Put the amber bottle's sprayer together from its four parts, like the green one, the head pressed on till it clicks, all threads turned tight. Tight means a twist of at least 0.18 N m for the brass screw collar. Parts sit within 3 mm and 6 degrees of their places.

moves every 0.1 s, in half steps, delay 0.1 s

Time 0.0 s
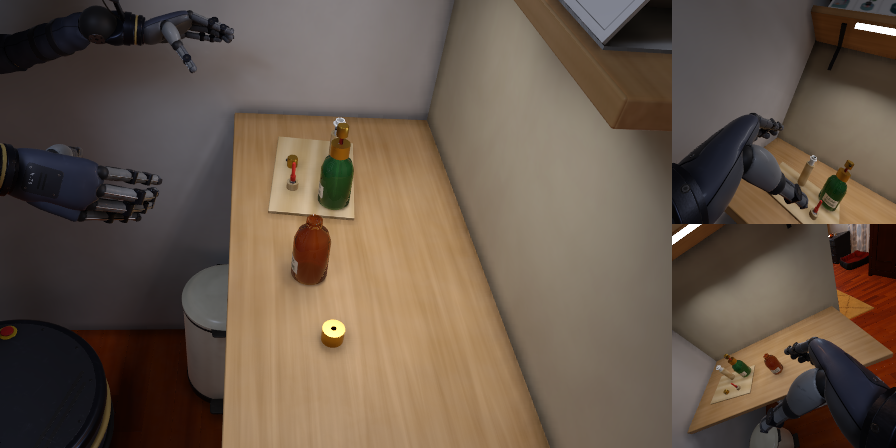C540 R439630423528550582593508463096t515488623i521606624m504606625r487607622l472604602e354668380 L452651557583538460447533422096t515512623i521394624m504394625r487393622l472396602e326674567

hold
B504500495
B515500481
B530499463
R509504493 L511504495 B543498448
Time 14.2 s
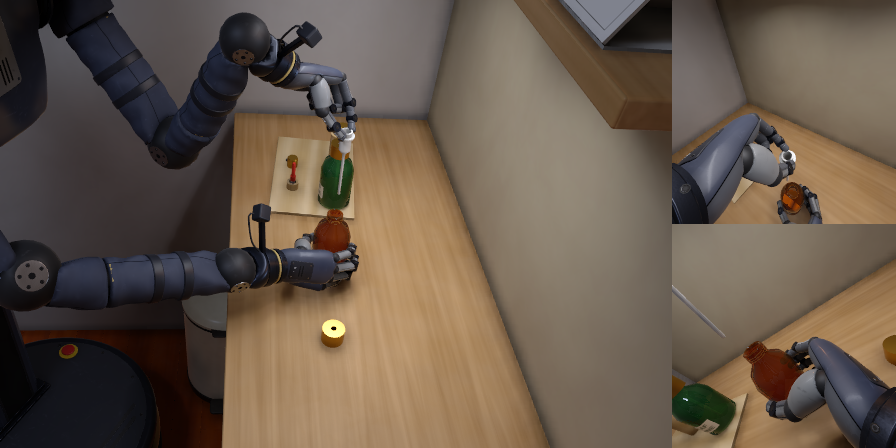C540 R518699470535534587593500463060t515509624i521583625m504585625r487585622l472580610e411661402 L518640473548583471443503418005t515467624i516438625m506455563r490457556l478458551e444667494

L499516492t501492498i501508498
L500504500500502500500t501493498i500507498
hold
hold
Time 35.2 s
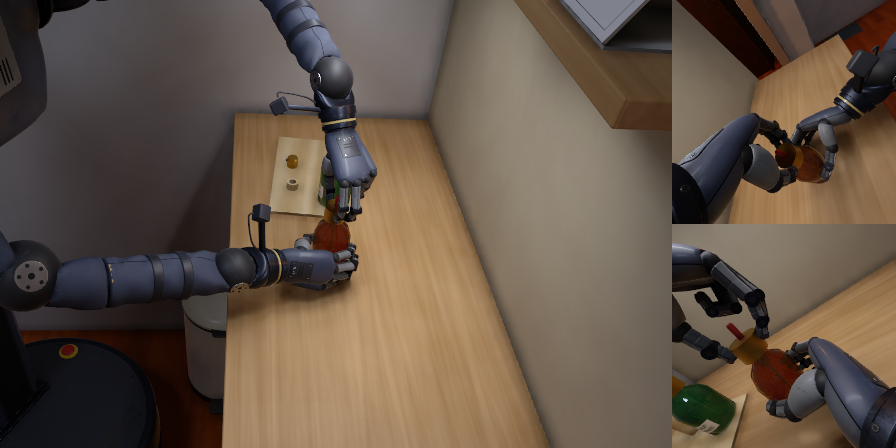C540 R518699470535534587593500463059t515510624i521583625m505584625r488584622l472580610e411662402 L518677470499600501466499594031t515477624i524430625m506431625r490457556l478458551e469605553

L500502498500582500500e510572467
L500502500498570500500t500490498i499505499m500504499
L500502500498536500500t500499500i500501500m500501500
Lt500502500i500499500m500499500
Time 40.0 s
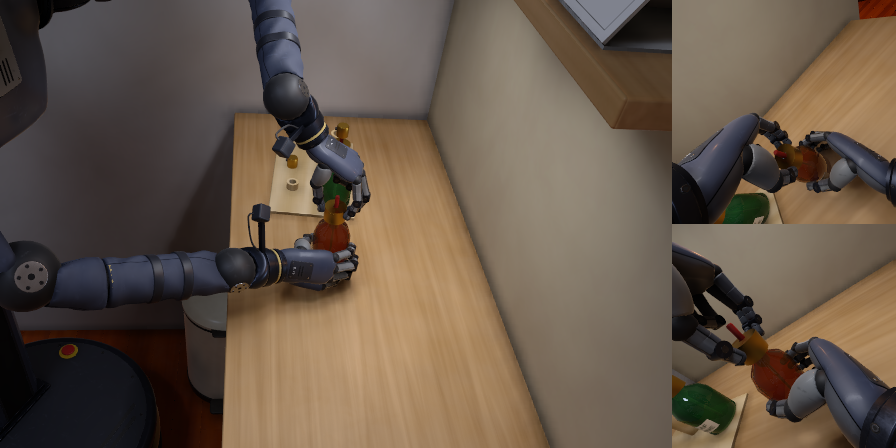C540 R518700470535534587593500463059t515510624i521582625m504584625r488584621l472580610e411662402 L518677470500600501406499535031t515477624i524431625m506430625r490457556l478458551e471596549

L500500500498562500500
L502500500500556500500
L502500502500554500500
L502500502500552500500e498508504
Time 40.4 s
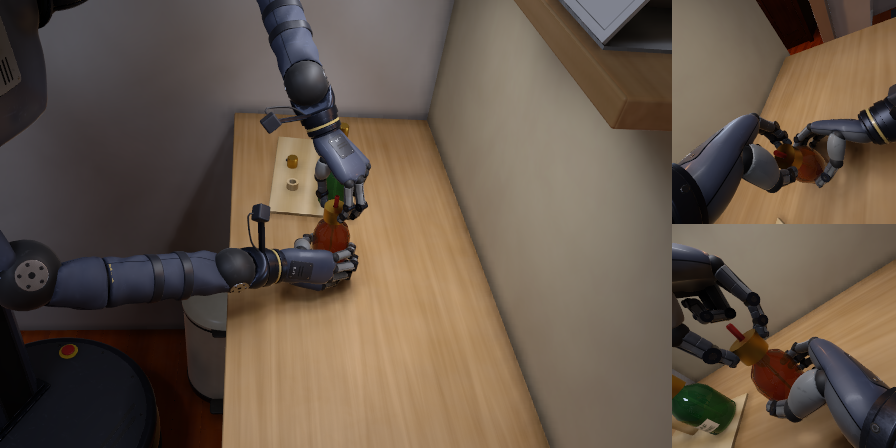C540 R518699470535534587593500463059t515510624i521582625m504584625r488584621l472580610e411661402 L518677469500600501432499573031t515477624i524431625m506430625r490457556l478458551e469592551

L502500500500550500500e498542514
L500500500500550500500e496562519
L500500502498552500500e495566511
L500500500498564500500e500574498
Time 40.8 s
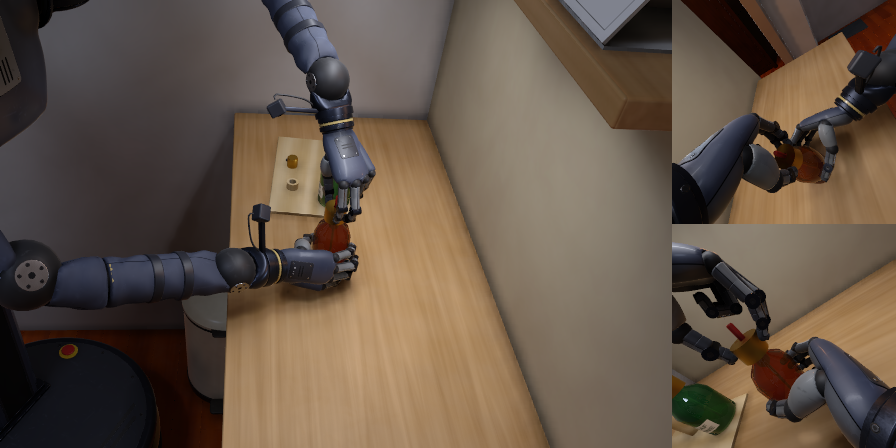C540 R518699470535534587593500463059t515510624i521582625m504584625r488584621l472580610e411661402 L518677469500600501459499591031t515477624i524432625m506430625r490457556l478458551e469599553

L500500500500578500500e505582477
L500500500500578498500t501487497i499507498m500507498
L500500498498548500500t500496499i500502499m500502499
L500500498t500501500i500499500m500499500
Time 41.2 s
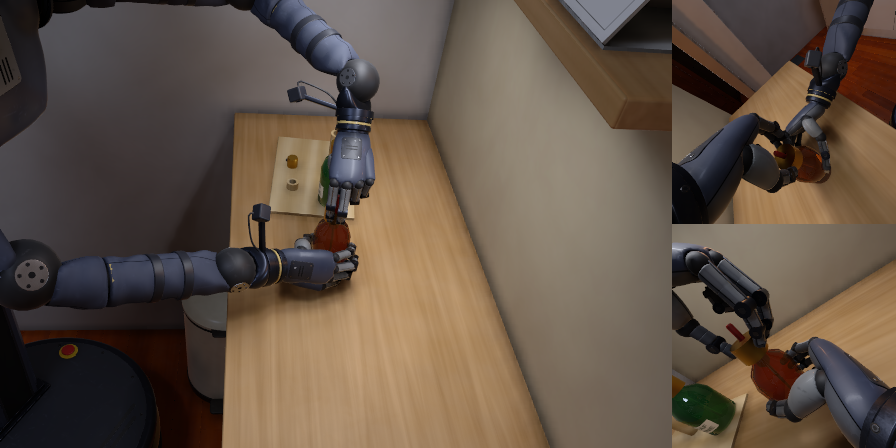C540 R518699470535534587593500463059t515510624i521582625m504584625r488584621l472580610e411661402 L518677470500600500508500600031t515477624i524431625m506430625r490457556l478458551e470614549

L500500500500500500500t500502500i500498500m500498500
L500500502500488498500t500503500i500497500m500497500
L500498500500460498500t500504500i500495500m500496500
L500498500502434500500t500505500i500493500m500494500r500503503l500501501e485468540
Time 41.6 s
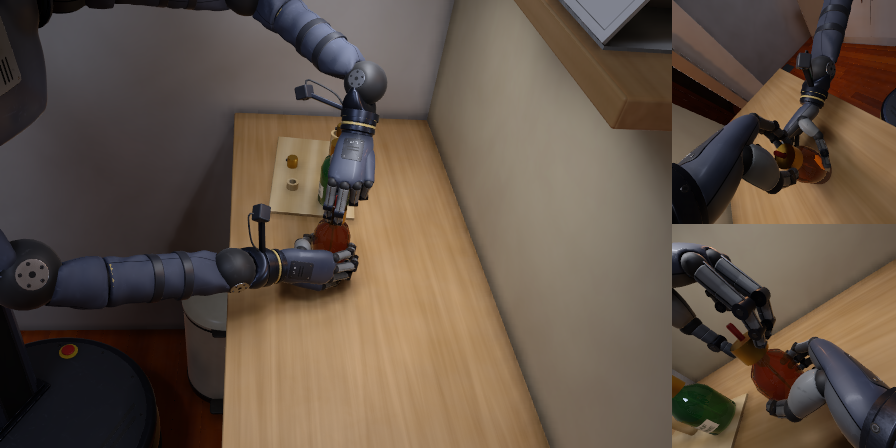C540 R518700470535534587593500463059t515510624i521583625m504584625r488584621l472580610e412661402 L518677470500600500512500599036t515480624i524429625m506428626r490457556l478458551e471614548

L500498500502424500500r500502506l501502505
L498498500500430500500r500501505l500501504
L498500498498436500500r500500503l501501506
L498500498498438500500r500500502e498470504
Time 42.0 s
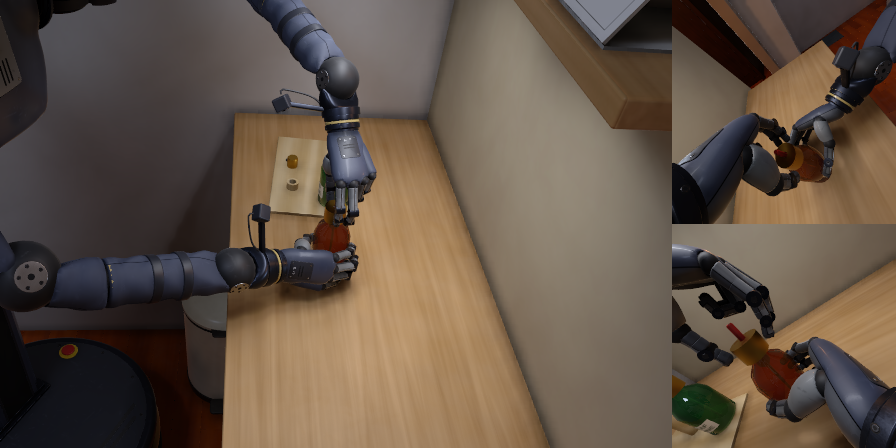C540 R518700470535534587593500463059t515510624i521583625m504584625r488584621l472580610e411662402 L518677470500600501458499591047t515484624i524422625m506422626r490459561l478460555e468607556

L498500500500436500500r500500502l501501504
L498498498500432500500r500500502l500500502
L500500498500430500500r500500502
L502500500500424498500r500500502
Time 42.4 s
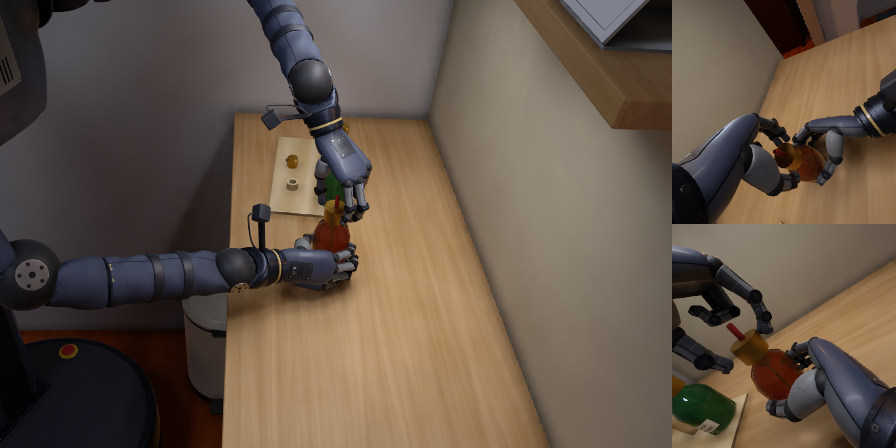C540 R518700470535534587593500463059t515510624i521583625m504584625r488584621l472580610e412661402 L518677470499600500425499567048t515485624i524422625m506422626r490460564l479461559e468604556

L502500500500410500500r500500502e523508455
L502500498500396500500
L502498496502388500500
L500500498502386500500e531516408
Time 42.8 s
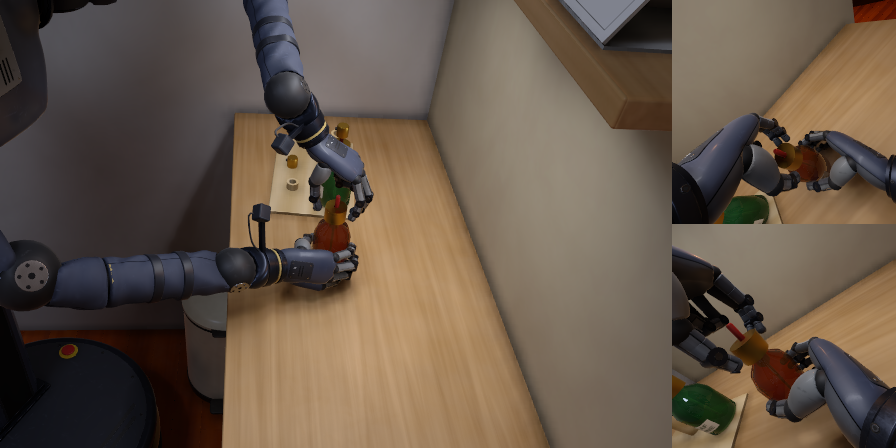C540 R518699470535534587593500463059t515510624i521583625m504584625r488584621l472580610e411661402 L518677470500600499400500509048t515485624i524422625m506422626r490460566l478461560e472607547

L500500498502386500500
L500500500502386502500e520520399
L498500498502384502500
L496502498502384502500e507510407
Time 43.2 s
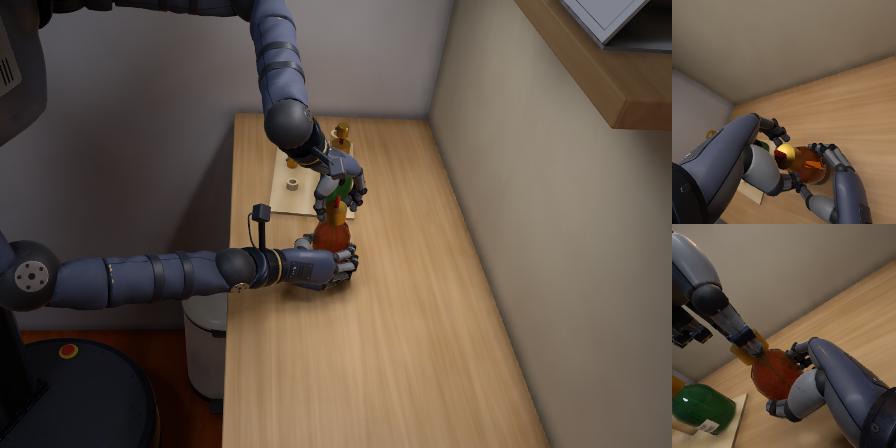C540 R518699470535534587593500463059t515510624i521583625m504584625r488584621l472580610e411661402 L519677469500600499426500432048t515485624i524422625m506422626r490460566l478461560e477611528

L496504498500386504500e505484407
L500498500500400502500t500494500i499506500m500506500e502470419
L500496498500440500500t500488500i499512500m500513500
L500498500500478500500t500488500i500512500m500513500
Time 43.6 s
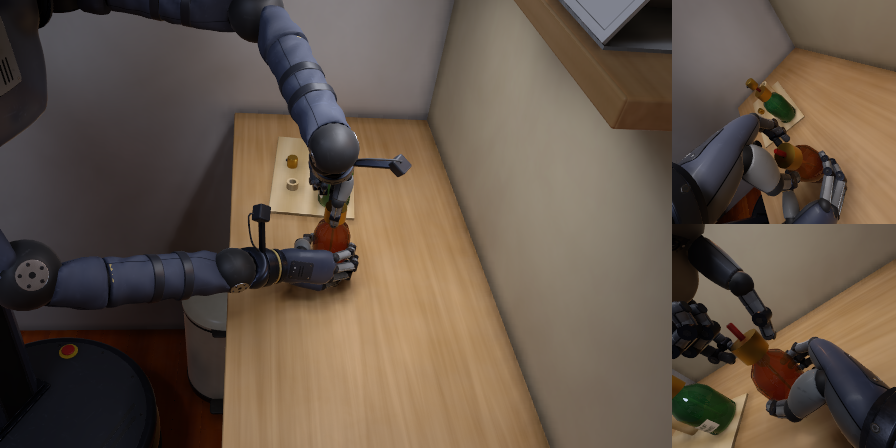C540 R518699470535534587593500463059t515510624i521583625m504584625r488584621l472580610e412661402 L518677469500600500498500400045t515484624i524423625m506423626r490460566l478461560e478609510

Lt500491500i500501500m500503500
Lt501495499i499501499m500502498r500500499
L500502498500500500500t501488497i499505498m499505497r500500497l501500497
Lt502483495i499510497m499510496
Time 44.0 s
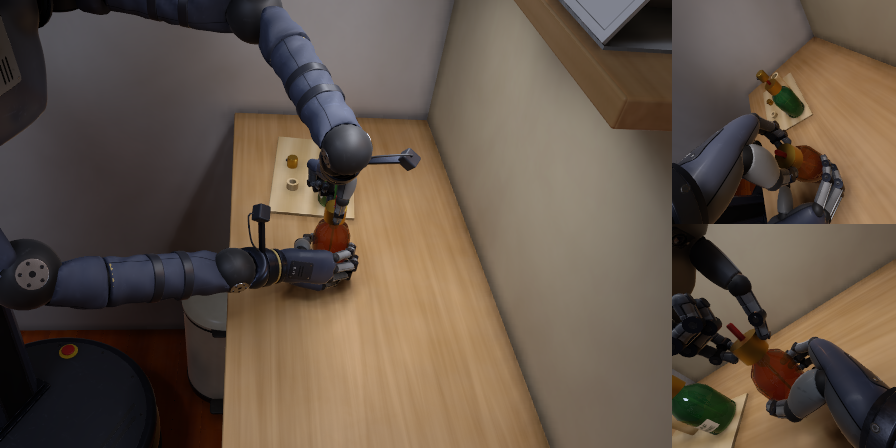C540 R518699470535534587593500463059t515510624i521582625m504584625r488584621l472580610e412661402 L518677469500600500508500400033t515477625i524429626m507429626r490460566l478461560e478609508

Lr500500497
Lt502482496i499511498m500511497r500500497l501500497
hold
Lr500500497l500500498
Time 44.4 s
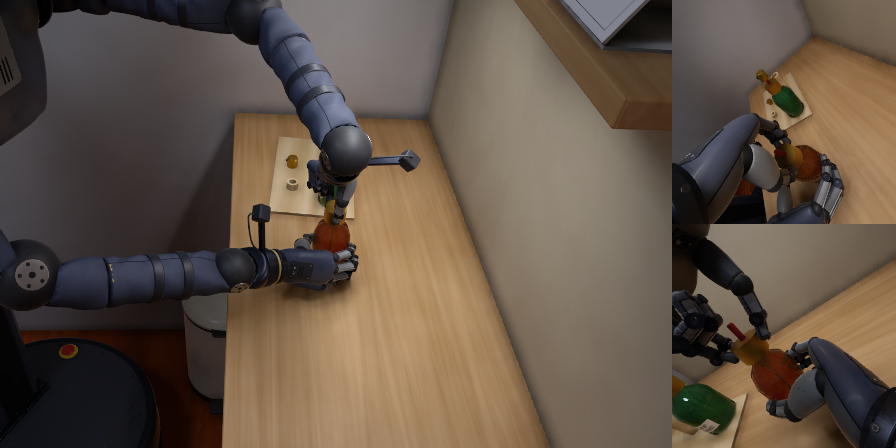C540 R518699470534534587593500463059t515510624i521583625m504584625r488584621l472580610e412661402 L518677469500600500508500400031t515476624i524430625m506430625r490460562l479461556e478609508

L500498500500514500500t502482495r500499497l500500498
L500500500500556500500e504478532
L500500500500594500500t501481495r500499498l500499498
L498500502500612500500
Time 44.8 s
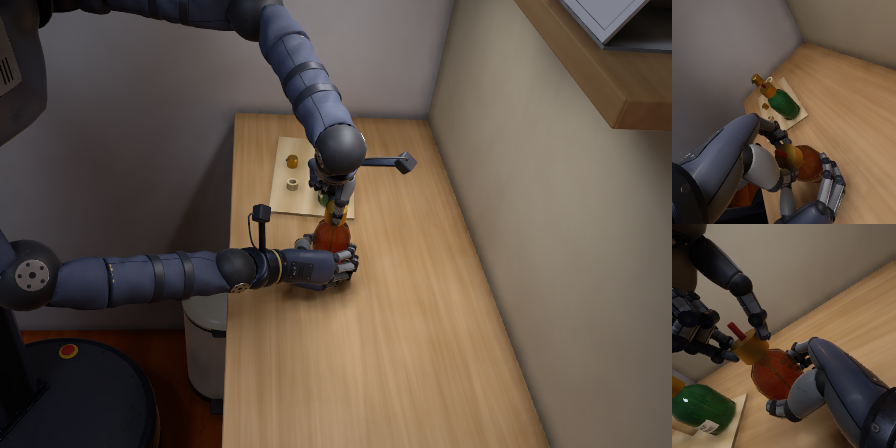C540 R519699470535534587593500463059t516510624i521583625m504584625r488584621l472580610e411661402 L518677469500600500481500402031t516477624i524431625m506431626r490459558l479461553e478606514

L498500502500616500500e496466583
L498500500500614500500r499499499l500499499
L498500500500614500500e485472588
L498500500500614500500
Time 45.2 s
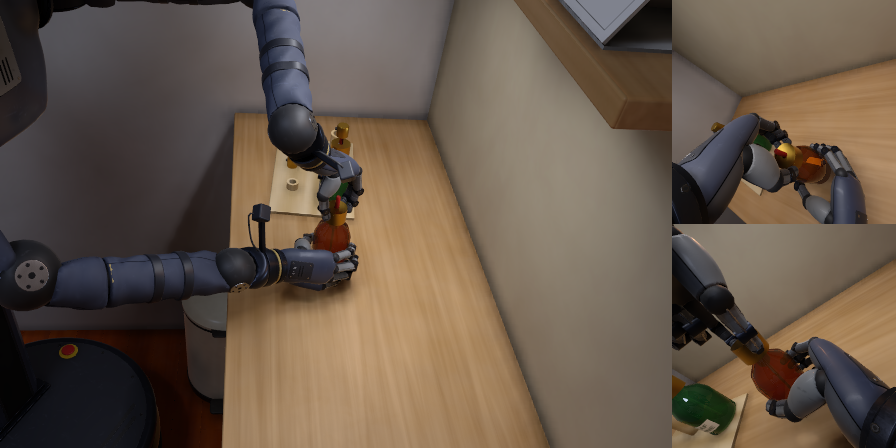C540 R518699470535534587593500463059t516510624i521582625m504584625r488584621l472580610e411661402 L518677469500600500414500449031t516477624i524430625m506431626r490458557l478459552e477599532

L498500500500614500500r500499499l500499499
L500500502498612500500e468490588
L500500502498606500500
L500500500498586500500e480480539
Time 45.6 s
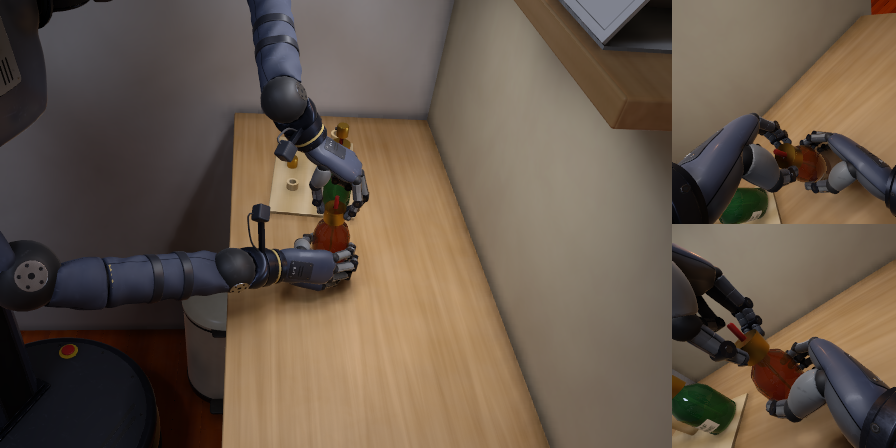C540 R518699470535534587593500463059t515510624i521582625m504584625r488584621l472580610e411661402 L518678469500600501402500519031t516477624i524430625m506431626r490457556l478458551e472598546

L500500500498566500500
L502500498498556502500
L502500500500554502500e498484500
L502500502500552500500
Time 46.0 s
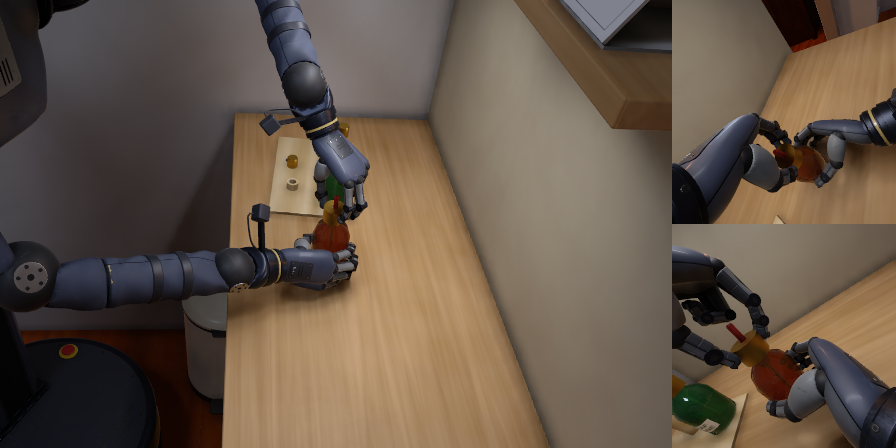C540 R518699470535534587593500463059t515509624i521582625m504584625r488584621l472580610e411662402 L518678469499600500426499568031t516477624i524430625m506431626r490457556l478458551e469594551

L502500500500550498500e496528515
Rt502539491m501486497r500495500 L500500500498550498500e496556519
L500500500498550500500e498562514
L500500500500556500500e498566502
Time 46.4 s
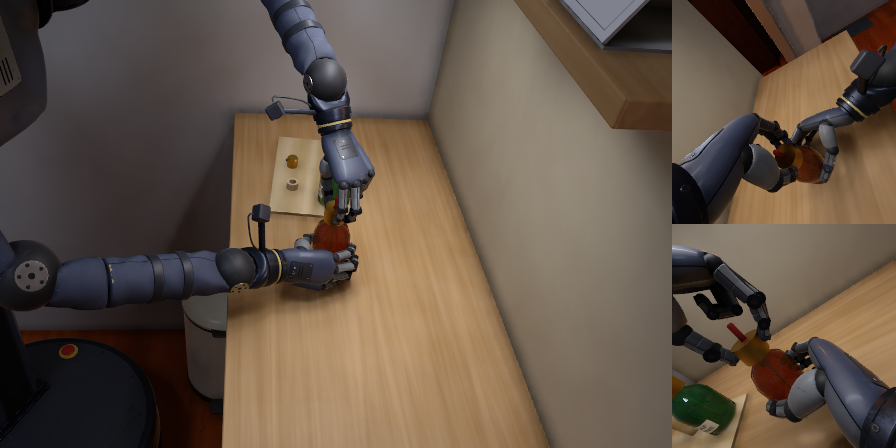C540 R518699470535534587593500463059t515510624i521582625m504584625r488584621l472580610e411661402 L518678469500600500456500590031t516477624i524430625m506431626r490457556l478458551e469599553

L500500500500570500500e504576485
L500500500500580500500t500483496m500509497e512570464
L500500500498562500500t500492498i499505499m500505498
Lt500501500i500499500m500499500
